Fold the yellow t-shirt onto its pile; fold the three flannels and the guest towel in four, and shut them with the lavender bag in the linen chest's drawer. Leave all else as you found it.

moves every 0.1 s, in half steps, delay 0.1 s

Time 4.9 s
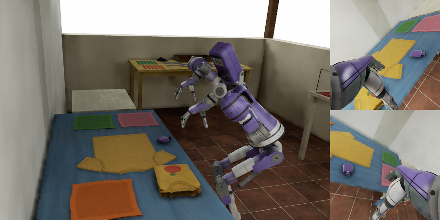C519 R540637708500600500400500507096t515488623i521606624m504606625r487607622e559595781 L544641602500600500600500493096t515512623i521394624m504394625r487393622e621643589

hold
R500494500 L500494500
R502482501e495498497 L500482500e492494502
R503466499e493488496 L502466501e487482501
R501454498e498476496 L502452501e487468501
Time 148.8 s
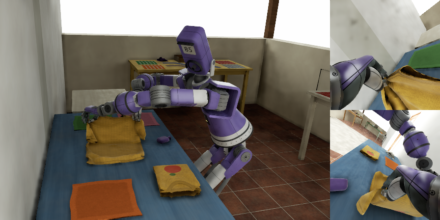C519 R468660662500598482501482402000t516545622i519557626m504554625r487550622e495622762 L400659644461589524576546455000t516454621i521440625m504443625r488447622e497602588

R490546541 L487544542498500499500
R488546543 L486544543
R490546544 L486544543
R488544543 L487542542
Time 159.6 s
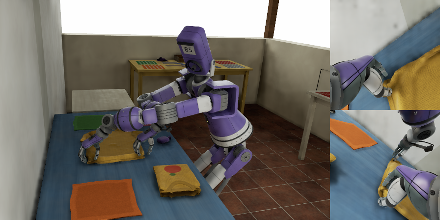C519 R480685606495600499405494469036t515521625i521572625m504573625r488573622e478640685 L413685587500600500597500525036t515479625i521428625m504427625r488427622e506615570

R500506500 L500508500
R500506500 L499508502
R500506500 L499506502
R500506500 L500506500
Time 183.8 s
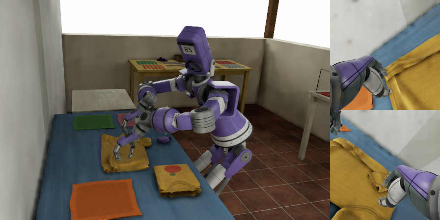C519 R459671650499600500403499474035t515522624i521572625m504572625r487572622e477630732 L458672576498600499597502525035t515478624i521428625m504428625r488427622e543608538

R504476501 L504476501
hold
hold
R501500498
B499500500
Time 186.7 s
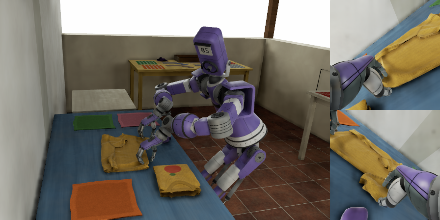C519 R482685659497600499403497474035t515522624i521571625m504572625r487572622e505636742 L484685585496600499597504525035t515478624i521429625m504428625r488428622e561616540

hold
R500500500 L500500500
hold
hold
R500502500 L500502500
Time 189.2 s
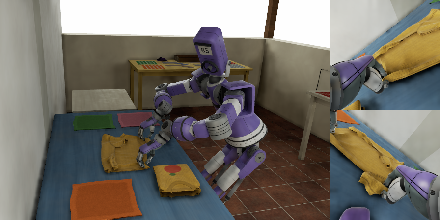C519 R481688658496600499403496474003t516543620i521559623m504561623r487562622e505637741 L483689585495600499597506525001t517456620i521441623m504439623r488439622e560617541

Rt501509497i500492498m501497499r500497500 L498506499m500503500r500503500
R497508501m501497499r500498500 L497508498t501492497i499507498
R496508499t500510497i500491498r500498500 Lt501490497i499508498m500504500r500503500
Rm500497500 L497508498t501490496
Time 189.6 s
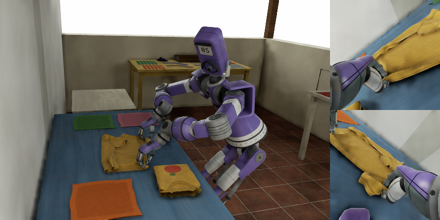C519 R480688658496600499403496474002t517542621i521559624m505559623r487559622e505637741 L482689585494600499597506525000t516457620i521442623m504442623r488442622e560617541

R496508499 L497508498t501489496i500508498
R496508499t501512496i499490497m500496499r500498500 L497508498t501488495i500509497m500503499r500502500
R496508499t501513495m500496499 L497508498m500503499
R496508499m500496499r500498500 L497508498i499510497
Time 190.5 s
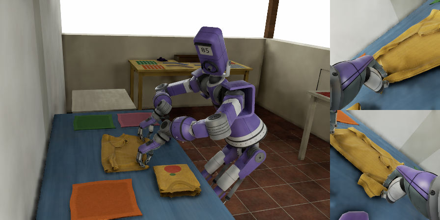C519 R479688658496600499403496474001t516542622i520558625m504557624r487555622e505637741 L481688585494600499597506525000t516457621i521443624m504444624r488446622e559617541

R499508502i500489496r500499500
Lr500501500
Li499511496
Lt501485494
Lm501503499
R497506501 L500506500
R497496501502500497500i500488496 L498500499
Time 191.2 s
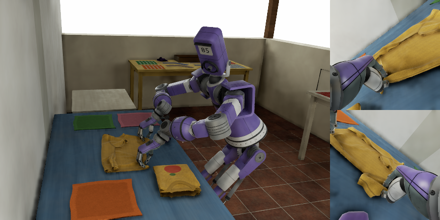C519 R479688658496600499403496474001t516542622i521558625m504557624r487554622e505637741 L481688585494600499597506525000t516457622i521443625m504445624r488447622e559617541

R493482500 L498492499501500496500
R488466497501500496500 L497484498502498494500m500504498r500501500
R486458496502500494500t501515494m500495499r500499500 L496478499503498492500
R480456494503500492500 L492478497502500489500
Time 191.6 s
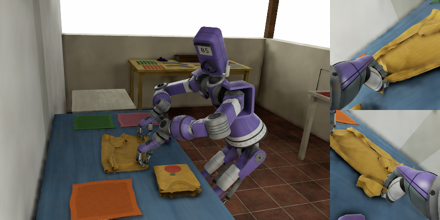C519 R478685658498600499403498474001t517542622i521558625m504557624r487554622e504635741 L481687585497600499597503526000t516457622i521443625m504445624r488447622e559616541

R473458494504500491500i499487495 L489478498502500489500
R467464492503500488500t501516493r500499500 L488480497503500488500
R462470489503500488500 L485482497504500486500
R456472487504500486500e481474475 L482484495505500482500
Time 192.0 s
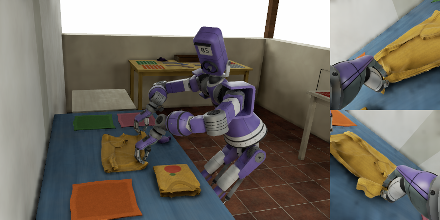C519 R472675656507600502404507475000t517542622i522558625m504556624r487553622e500630737 L479682584506600502596494526000t516457622i521443625m504445624r488448622e556612543

R451476487504500486500m501496498e481476471 L478484493505500482500
R445480485504500483500e481480463 L476488493506500480500
R446488483504500483500e482482462 L474492495506500480500t501485494
R447498486504500483500e483486457 L474498492504500479500i499512496
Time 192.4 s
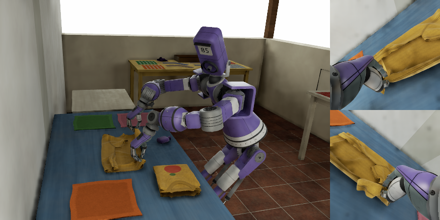C519 R462671653518598505405519475000t517542622i522558625m504556624r487553622e495625729 L475679583520598506594479525000t516457622i521443625m504445624r488448622e550610546

R448508487504500483500 L472502491504500479500
R448516487505500482500 L472506491506500480500m500505498
R450524486507500483500 L474508492506500480500t501484493i499513495r500501500
R451528487506500484500 L474512492506500477500
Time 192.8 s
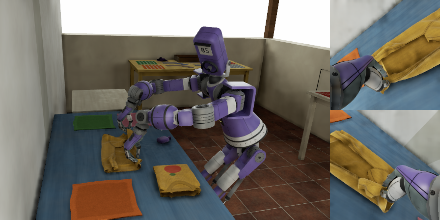C519 R451672651531595508409532476000t517542622i522558625m504555624r487553622e493624719 L470679582535593509590464524000t516457622i521443625m504445624r488448622e542610552

R457530488504500483500 L476514493506500477500
R462532492503502485500 L479518496506500477500
R469532492503502488500 L484520494505500482500
R477528494504500491500 L488518497503500485500
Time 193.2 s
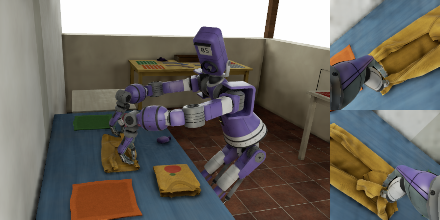C519 R443679648542590511413544477000t517542622i522558625m504555624r487553622e491625706 L466682581550585513583448522000t516457622i521443625m504445624r488449622e533614562

R485522497503500495500 L491514496502500489500
R493512500501500498500 L496508499502500494500
hold
R500500500
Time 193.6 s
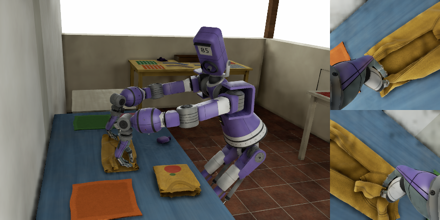C519 R441682648546588512415548478000t517542622i522558625m504555624r487553622e492626701 L465684580556582515579442521000t516457622i521443625m504445624r488449622e530616566

hold
Rt500516493
Rt500510496i499491497m500498499r500502500 Lt501490496i499509497m501502499r500497500
Rt499500500i499497499m500502501r500506500 Lt499501500i499503499m500498500r500494500
R498500499499500502500t498490502i499505500m500508501r500509500 L498500499499500502500t499512502i500494500m500492501r500491499
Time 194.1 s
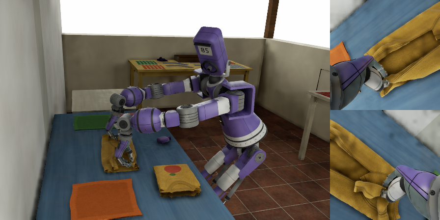C519 R441682648546588512415547478000t517541622i522558625m504556624r487554622e492626701 L465684580556582515579442521000t516457622i521443625m504445624r488447622e530616566

R498500499498500503500t498491502i500503500m500505501r500507500 Lt499510502i500497500m500496501r500494500
R497500498498500506500t498486502i500509501m500509501r500509500 L497498501498500506500t499514502i500491500m500492501r500491500e506490492
R497498498497500508500t499495500i500503500m500502500r500503500 L496498499499500509500t500505500i500497500m500497500r500496501
R497498498497500508500t500493500i500506500m500506500r500507500 L494498498498500511500t500507500i500493500m500493500r500492500
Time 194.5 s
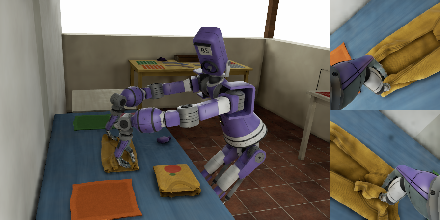C519 R440682647542590511413544477021t515528625i521565626m504565625r487565622e492626703 L464684580552584514581446522019t515471624i521436625m504436625r488436622e531614564

R495500497498500511500t501500500i500501500m500501500r500501500 L494500498497500512500t500501500i500499500m500498500r500498500
R492500497497500512500t500496500i500504500m500504500r500505500 L492498497496500514500t500505500i500495500m500495500r500495500
R492500497497500512500m500503500 L492498497496500514500
R491500496496500514500 L492498497496500517500
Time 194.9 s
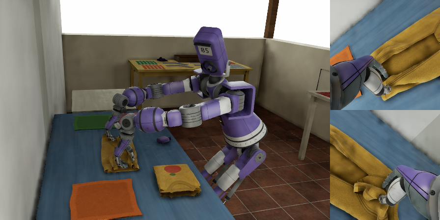C519 R438682647535593509410536476028t515525624i521568625m504568625r487569622e492627706 L462684580544589512586454523028t515475624i521432625m504432625r488431622e533614561

R489500495495500518500t500499500 L489498498496502521500
R486500496494500523500 L484500494493500524500
R484502494493500524500 L482500495492500526500
R477504494492500526500e503504521 L478500493492500531500
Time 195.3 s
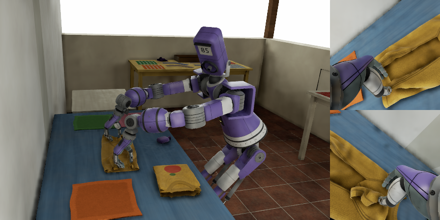C519 R435682646520598505405521475030t515524624i521569625m504569625r487570622e492628711 L458684578528596507592471525030t515476624i521430625m504431625r488430622e537613557

R474504492492500526500 L476498493492500531500
R466500490491500528500 L472498491493500529500e512498489
R461500486491500528500 L470498494492500526500e509500494
R462498485493500524500 L473492494493500522500e501500498
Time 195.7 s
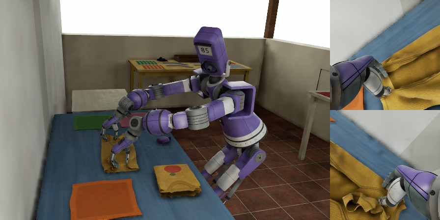C519 R428683644503600500403503474030t515524624i521569625m504570625r487570622e493629713 L453684577510599502596490525030t515476624i521430625m504431625r488430622e539613555

R469494485495498518500 L478486493497502515500
R488478482499490509500 L487472494499510509500
R505460482499482504500 L497458498499518504500
R520446480499476502500 L499446502500524500500
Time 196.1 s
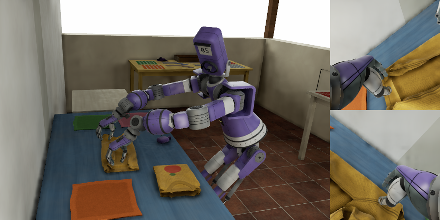C519 R424678639492600497406491468030t515524624i521569625m504570625r487570622e493629712 L448678576500600500598500519030t515476624i521430625m504431625r488430622e541611553

R528440483500474500500 L500440500500528500500
R530446484501476498500 L500448500500524500500
R527456489498480499500 L501458498500520500500
R516478494498488499500e498484511 L501478498501512498500
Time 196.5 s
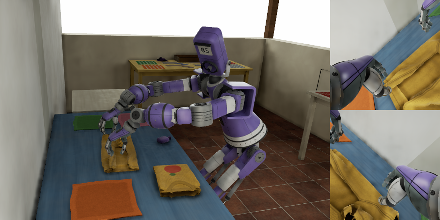C519 R429667636492600496413491452030t515524624i521569625m504570625r487570622e492625715 L449667576500600500600500501030t515476624i521430625m504431625r488430622e543608551

R506492499
hold
hold
B501499500
B509496500
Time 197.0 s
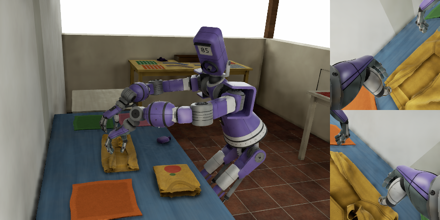C519 R430666636492600495414491450030t515524624i521569625m504570625r487570622e492623716 L449666576500600500600500499030t515476624i521430625m504431625r488430622e543607551

B522489500
B536481500
B544476501
B546475501
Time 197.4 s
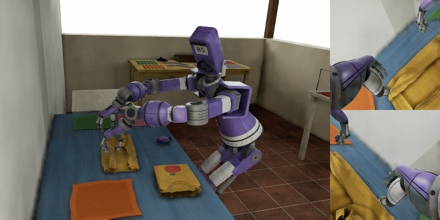C519 R419666638492600495414491451030t515524624i521569625m504570625r487570622e478623719 L437666578500600500600500499030t515476624i521430625m504431625r488430622e529607554

B542478500
B531484500
B515492500
hold
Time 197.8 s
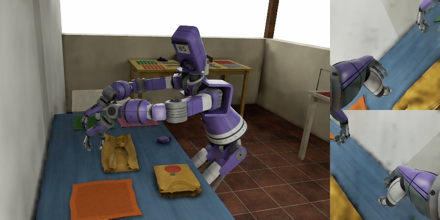C519 R400667642493600495414492450030t515524624i521569625m504570625r487570622e462623723 L419667583501600500600499499030t515476624i521430625m504431625r488430622e514607558

hold
hold
hold
hold
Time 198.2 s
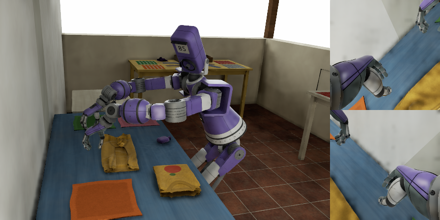C519 R402666642493600495414491450030t515524624i521569625m504570625r487570622e463623723 L420666582500600500600500499030t515476624i521430625m504431625r488430622e514607558

hold
hold
hold
R512500501500496500500t500499500i500501500m500501500r500501500 L500500500t500501500i500499500m500498500r500498500
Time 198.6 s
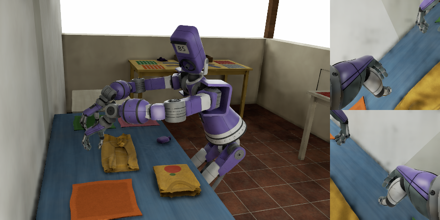C519 R401666642493600495414491450030t515524624i521569625m504570625r487570622e463623723 L420666582500600500600500499030t515476624i521430625m504431625r488430622e514607558

R527500503501490498500t500498500i500502500m500502500r500502500 L503500499t500502500i500498500
R543500504502484497500 L504500498
R553500504502478497500 L505500496500502500500
R560500504502474497500 L505500496500504500500
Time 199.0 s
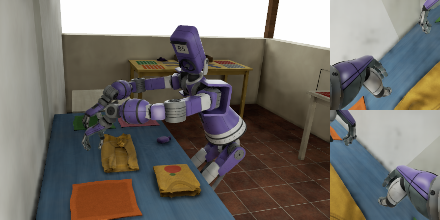C519 R408666643494600496418493443033t515523624i521571625m504571625r487572622e464624728 L420666582500600500600500499034t515477624i521429625m504429625r488428622e515607557

R564502504502472497500 L507500497500504500500
R564502504502472497500 L507500497500506500500
R563502503502472497500e507496526 L508500496500506500500
R559502501504472498500e504492522 L506500494500508500500
